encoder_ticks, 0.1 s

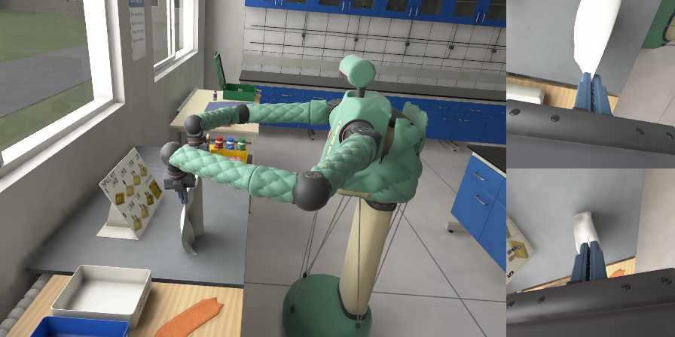R joints 82 11 -79 85 92 -90 -16, 770 195 284, -14 20 -97, -99 0 14, 2. L joints 93 63 -93 93 104 -90 -56, 782 457 283, -14 -19 -97, -99 -7 16, 3. Torso joints 761. Base. Camera 544 1641 978, -1 -91 -42, -100 -2 8
2980,2177,1153,3020,3094,1026,1871,2,3104,2767,987,3108,3237,1021,1416,3,761,0,0,2048

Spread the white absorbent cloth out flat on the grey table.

2981,2219,1182,3101,3132,1009,1915,0,3119,2804,1004,3176,3276,993,1438,0,763,0,0,2048
